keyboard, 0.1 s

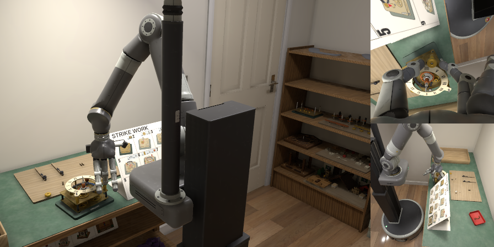R -319 721 1280, 0 100 0, 31 0 -95, 34, tips 0 -30 175, 30 125 157, 0 27 178, -30 125 157. Base. Camera 842, 1 35 94, 100 -3 0

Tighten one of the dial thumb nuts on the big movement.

> f1 w1 q9
